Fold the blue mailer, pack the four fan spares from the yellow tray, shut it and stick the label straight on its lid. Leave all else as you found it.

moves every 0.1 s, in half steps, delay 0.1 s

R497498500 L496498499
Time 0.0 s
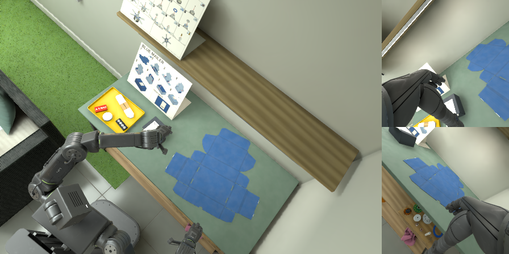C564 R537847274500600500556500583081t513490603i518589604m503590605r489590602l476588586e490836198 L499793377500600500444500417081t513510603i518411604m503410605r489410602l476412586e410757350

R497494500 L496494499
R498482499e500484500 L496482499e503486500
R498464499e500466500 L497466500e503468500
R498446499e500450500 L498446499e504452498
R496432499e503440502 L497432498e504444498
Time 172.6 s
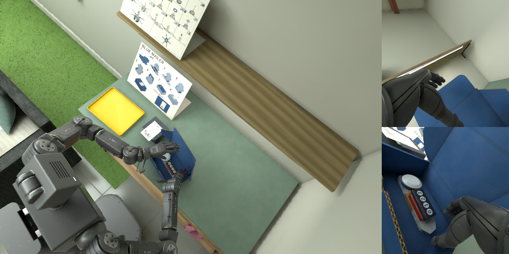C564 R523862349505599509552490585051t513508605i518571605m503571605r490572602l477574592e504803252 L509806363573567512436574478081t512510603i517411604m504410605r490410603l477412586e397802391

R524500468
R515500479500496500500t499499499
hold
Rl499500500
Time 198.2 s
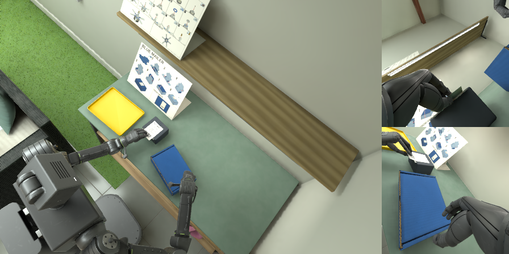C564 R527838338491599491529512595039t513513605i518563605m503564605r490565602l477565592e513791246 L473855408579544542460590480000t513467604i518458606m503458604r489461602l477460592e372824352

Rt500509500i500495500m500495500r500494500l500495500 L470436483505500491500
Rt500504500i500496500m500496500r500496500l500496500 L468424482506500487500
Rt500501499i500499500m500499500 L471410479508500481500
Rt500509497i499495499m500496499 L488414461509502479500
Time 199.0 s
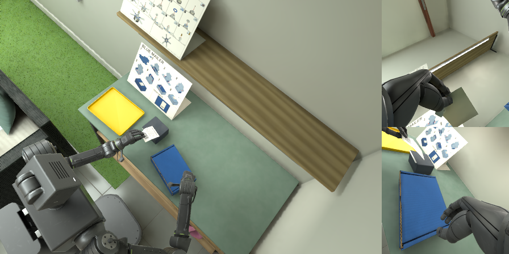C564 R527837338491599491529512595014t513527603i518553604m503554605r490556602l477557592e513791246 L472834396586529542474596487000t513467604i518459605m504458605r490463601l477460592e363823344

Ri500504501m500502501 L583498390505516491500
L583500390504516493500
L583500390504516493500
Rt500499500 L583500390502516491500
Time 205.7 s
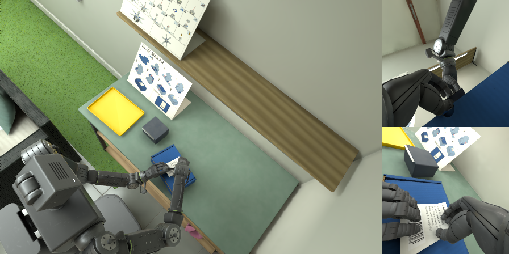C564 R522853361492599491529511595019t513523604i517555605m503555605r490556602l477557592e506799270 L506850355591527533475596490017t513475604i518444605m504445605r490446602l477444592e396825339

Lt499522499l500494500
Lt499524499m500497500
L493510502502500501500t498526500
R498508499i501504501 L494510501t498528499r500499500
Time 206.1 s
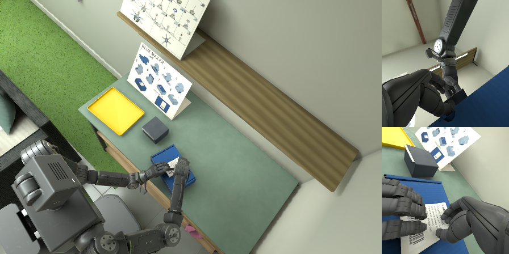C564 R522853361492599491529511595019t513523604i517555605m503555605r490556602l477557592e506799270 L506850355591527533475596490026t514476603i518438605m504438605r490438602l477436592e396825339

Rm500507503 L496508502t497530499e498500509
L496506502e498500514
R498508499499500502500 L496506502t497527499e497500516
L496506502
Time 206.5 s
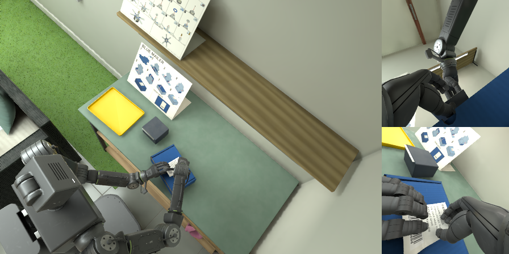C564 R522853361492599491529511595020t513523604i518556605m504555605r490556602l477557592e506799270 L506849355590527533475596491030t514480604i518438605m504437605r490437602l477436592e396825340

Ri500504501m499507503 L496504502t498523498
L496504502t498520498
Rm499508503 L496502502t498517498
L496502502t498514498
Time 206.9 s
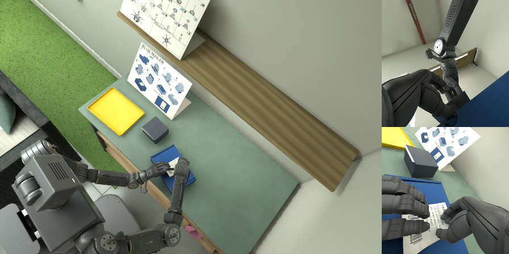C564 R522853361492599491529511595019t513523604i518555606m503555605r490556602l477557592e506799270 L507848355590527533475596491034t514484604i518438605m504437605r490437602l477436592e395825341

L496500502t498513498
L497500503
L497498503
Rm500509503 L499498502
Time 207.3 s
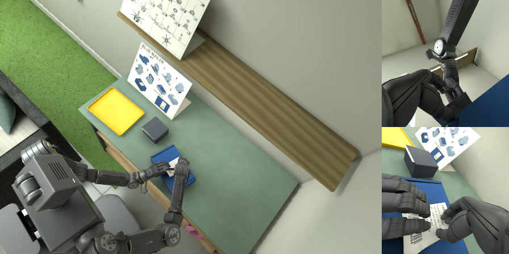C564 R522853361492599491529511595019t513523604i518555606m503555605r490556602l477557592e506799270 L507847355590527533475596491037t514487602i518438605m504437605r490437602l477436592e395825341

L499498502t497510499
hold
hold
Rm500510503 Lt497506500
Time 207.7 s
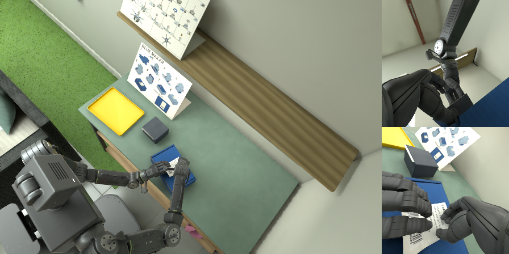C564 R522853361492599491529511595019t513523604i518555606m503555605r490556602l477557592e506799270 L507847355590527533474596491040t513490602i518438605m504437605r490437602l477436592e395825341

hold
hold
Ri500505500 L494502501t498504500
L491502498t498503500
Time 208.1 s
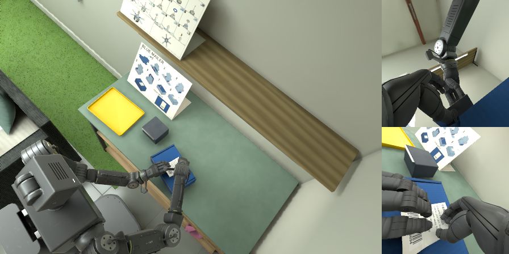C564 R522853361492599491529511595020t513523604i518556605m504555605r490556602l477557592e506799270 L507847355590527533474596491042t512492603i518438605m504437605r490437602l477436592e394825341

L488500495t499502500
L487498494
Ri501503501m499511504 L485498493t500500499
L485498493t501497501
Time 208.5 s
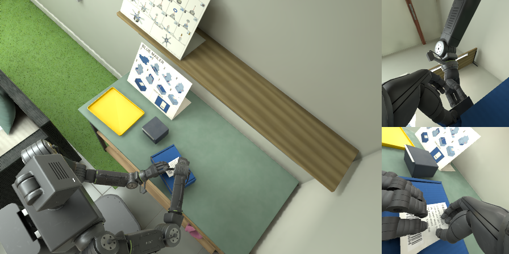C564 R522853361492599491529511595020t513523604i518557605m504555605r490556602l477557592e506799270 L505847354590527533474596491043t511493603i518438605m504437605r490437602l477436592e393825341

L488498495t501495502
Ri500502501 Lt501494502
Rm499511504 Lt501494501
Ri500501500
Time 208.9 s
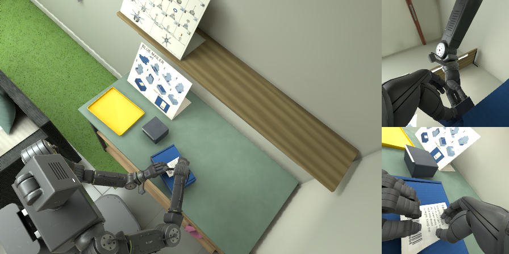C564 R522853361492599491529511595020t513523604i518557606m503555605r490556602l477557592e506799270 L504846354590527533474596491038t512488604i518438605m504437605r490437602l477436592e391825340

Ri500501500m500512503 Lt501497500
hold
hold
Ri500501501 L498500499
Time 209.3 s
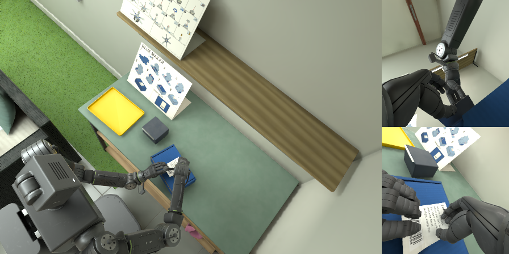C564 R522853361492599491529511595020t513523604i518557605m503555605r490556602l477557592e506799270 L504846354590527533474596491034t513484605i518438605m504437605r490437602l477436592e391825340

Ri500500501
L500502497
hold
hold
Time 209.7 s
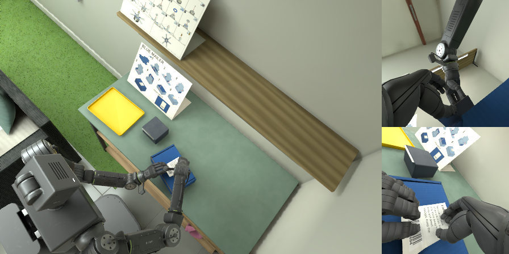C564 R522853361492599491529511595021t513523604i518556606m503557605r490556602l477557592e506799270 L504847353590527533474596491034t513484605i518438605m504437605r490437602l477436592e391825340

hold
hold
Ri500500499 L483496496499500502500
L466492498496498505500
L454490524493496515500
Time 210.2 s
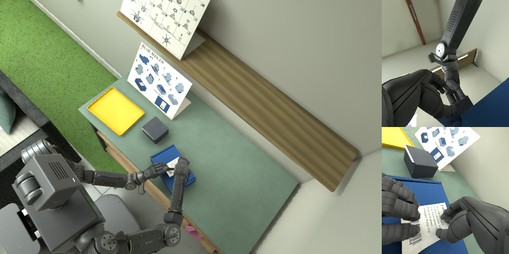C564 R522853361492599491529511595021t513523604i518556606m503557605r490556602l477557592e506799270 L503847353590527533474596491034t513484605i518438605m504437605r490437602l477436592e391825340

Rm500510504 L451488558490492525500
L467490590488490534500
L483492605485490537500
Rm500509504 L502502598488492534500
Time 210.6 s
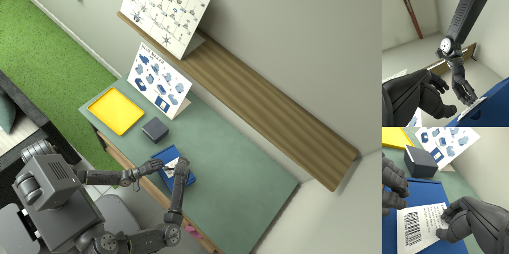C564 R522853361492599491529511595021t513523604i518556605m503557605r490556602l477557592e506799270 L497845360585539534464592485034t513484605i518438605m504437605r490437602l477436592e380826338

L513510581490492528500
L515522551
Rm499509504 L510530526
L502534510
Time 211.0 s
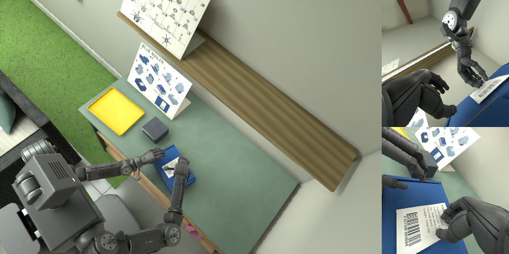C564 R522853361492599491529511595020t513523604i518556605m504556605r490556602l477557592e506799270 L497847373576554535450584478034t513484605i518438605m504437605r490437602l477436592e382826337

L500534503
L499524502
Lt499504501
Rm500508503 Lt499509501
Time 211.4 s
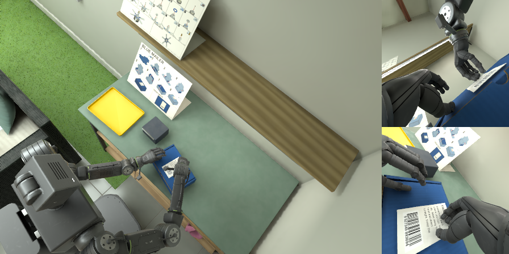C564 R521853361492599491529511595021t513523604i518556605m503557606r490556602l477557592e506799270 L497851375576555535450583477027t513477603i518438605m504437605r490437602l477436592e383826339

Lt499512502
Lt498515502
Lt498517502
L504510501t498519502
Rm501507502 L502514501t498520502
R491510492 L502516501t498522501
R476512485 Lt498524501
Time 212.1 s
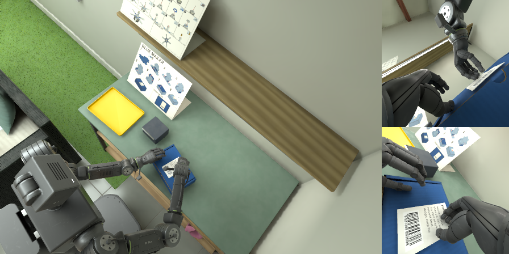C564 R522853361492599491529511595021t513523604i518556605m503557606r490556602l477557592e506799270 L497852375576555535450583477025t513475603i518438605m504437605r490437602l477436592e383826339

R457512477m500505502 Lt498526501
R440512469e495514462 Lt498528501
R430512463m500502502e495516456 Lt498530501
R425512462m501500502 Lt497531500
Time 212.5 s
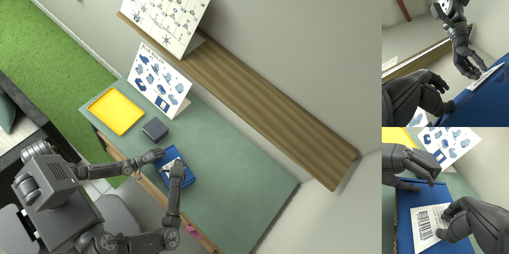C564 R516853358493599491529510595023t513523604i518556605m503561606r490556602l477557592e506800267 L497852375576555535450583477026t513475603i518438605m504437605r490437602l477436592e383826340

R436514455 L502518501t497533500
R460512448m501498501 Lt497534499
R491510454m500498501 Lt497535498
R524510471 Lt497537498
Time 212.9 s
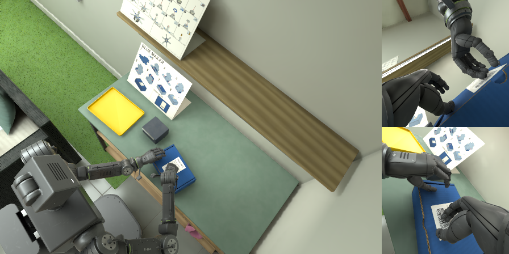C564 R507853351493599491529510595022t513523604i518556605m504559606r490556602l477557592e505802259 L497851375576555535450583477026t513476604i518438605m504437605r490437602l477436592e383826339

R551508495m500498500 Lt497535498
R564506520 Lt498533498
R572504536 Lt498532498
R572502544m499504502 Lt499531498
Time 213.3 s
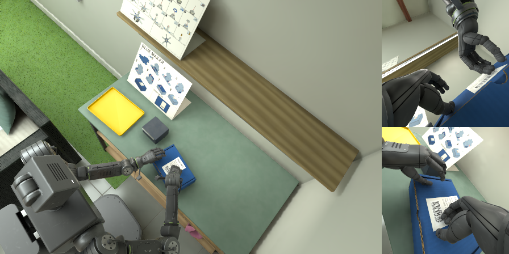C564 R513853350492599491529511595018t513523604i518555605m504552605r490556602l477557592e506801257 L497851375576555535450584477027t513477604i518438605m504437605r490437602l477436592e383826339

R561502548m499505502 Lt499529499
R539502556i500501501m499506502 Lt500527499
R513504563m500507502 Lt500526499
R489504569m500508502 Lt500524499
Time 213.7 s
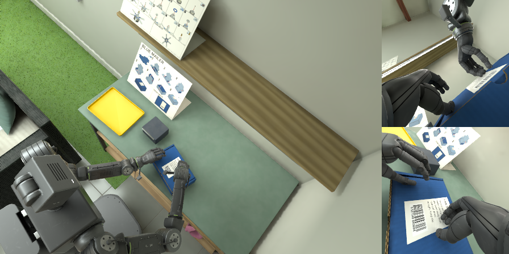C564 R522853357491599490529512595018t513523604i518554605m503552605r490555602l477557592e507799266 L497851375575556535449583477026t513476604i518438605m504437605r490437602l477436592e383826339

R468506564m500508502r500501500 Lt501523499
R452506549i500503501m500508503 Lt501522499
R442506522m500508503 Lt501521499
R438508493i500503501 Lt501521500
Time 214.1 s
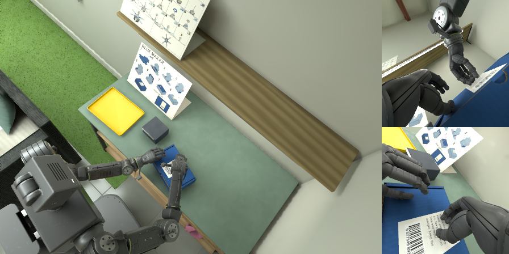C564 R517853366492599490529512595019t513523604i518555605m503555605r490556602l477557592e505799275 L497852375575556535449583477025t514475602i518438605m504437605r490437602l477436592e383826339

R433508471i500503500 Lt501520500
R434510458i500501500e495518449
R435510454i500499499
R440510456m500502501
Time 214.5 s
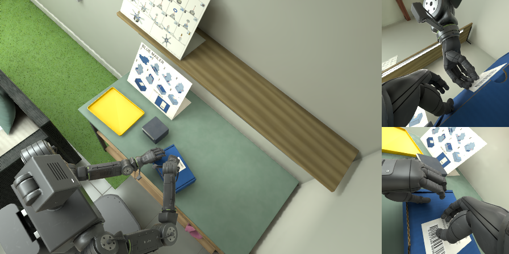C564 R507853363492599491529511595023t513523604i518557606m503560606r490556602l477557592e503802271 L497852375575556535449583477023t515473600i518438605m504437605r490437602l477436592e383826339

R453510466m500500501
R471510479m500499501
Rm500498501
Rm501498501
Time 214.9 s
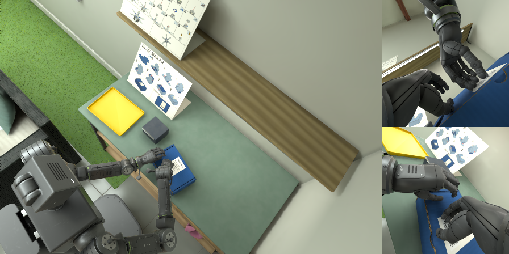C564 R500853358492599491529511595022t513523604i518556605m503559606r490556602l477557592e502804265 L497852375575556535449583477023t515473600i518438605m504437605r490437602l477436592e383826339

hold
Rm501499501
R500504497t500497500i500503500m500503500r500504500l500504500 L503516500t501527501i500494500m500495500r500495500l500494500
R504490493t500491500i500509500m500510500r500509500l500509500 L503498500t501533501i500489500m500489500r500489500l500489499
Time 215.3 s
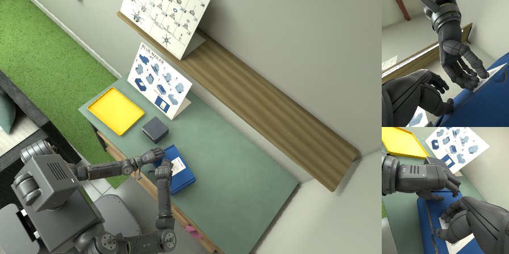C564 R500853357492599491529511595021t513523604i518556605m504556606r490556602l477558592e502804265 L497852375575556535449583477023t515473600i518438605m504437605r490437602l477435592e383826339

R510472485t500486500i500514500m500514500r500513500l500513500 L502478501t502536500i500488500m500488500r500488500l500489499
R529452465t500483500i500516500m500520500r500515500l500516499 L488454505
R546440442m500513499r500512500 L466434513
R562440416m500506499 L433428528t500517498l500499500
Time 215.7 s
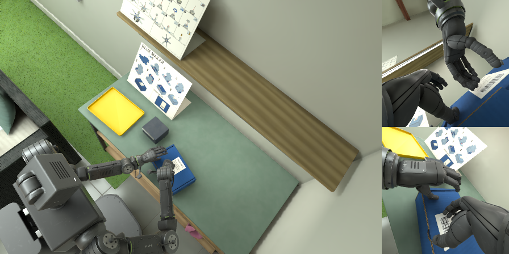C564 R503849355491599490529512595053t513507605i518572605m504574606r490572603l477575592e504803262 L498848376575557535449582477059t517496603i518425606m504425605r490424602l477423591e383826337

R572444401m499500500 L406434544t498502500
R580450395m500499500 L389446556t497492503
R582454394m500499500 L388456560t497490503
R580456397 L403464552t498493502
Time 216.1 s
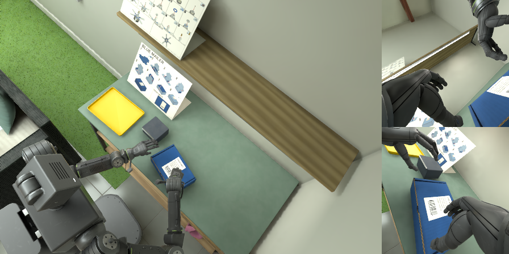C564 R514840339491599490529512595060t513503604i518575605m503576605r490576602l477578591e509796248 L483838382575556535449583477065t514502603i518425606m504424605r490424602l477423591e371825336

R576458402 L426474540
R563464417 L452484523
R549472434 L475492511500500500500
R530482460
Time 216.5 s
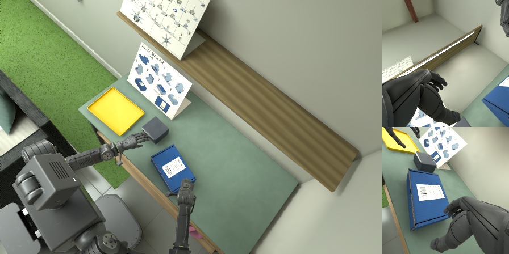C564 R526834325491599490529512595060t513503604i518575605m503576605r490576602l477578591e512787234 L472834389575556535449583477060t513497604i518425606m504424605r490424602l477423591e359822341

hold
R504496493
hold
hold
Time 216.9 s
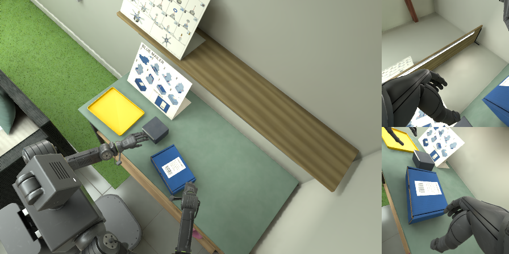C564 R529832321491599490529512595060t513503604i518575605m503576605r490576602l477578591e512784230 L472833389575556535449583477060t513497604i518425606m504424605r490424602l477423591e358822341

hold
hold
hold
R498502499
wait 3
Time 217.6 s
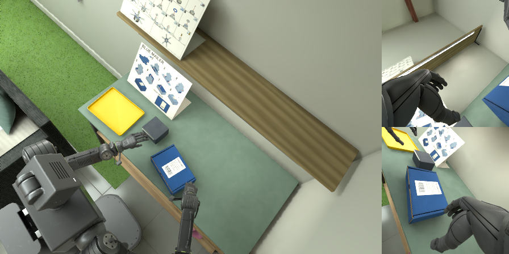C564 R529833321491599490529512595060t513503604i518575605m503576605r490576602l477578591e512784230 L472833389575556535449583477060t513497604i518425606m504424605r490424602l477423591e358822341

hold
hold
hold
hold
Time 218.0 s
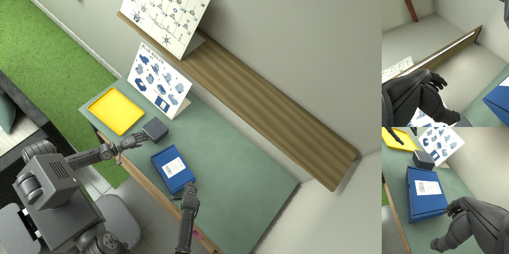C564 R529833321491599490529512595060t513503604i518575605m503576605r490576602l477578591e512784230 L472833389575556535449583477060t513497604i518425606m504424605r490424602l477423591e358822341

hold
hold
hold
hold
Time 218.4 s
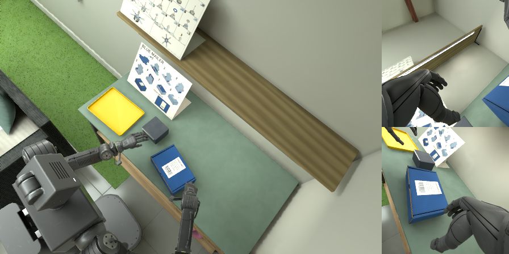C564 R529833321491599490529512595060t513503604i518575605m503576605r490576602l477578591e512784230 L472834389575556535449583477060t513497604i518425606m504424605r490424602l477423591e358822341

done
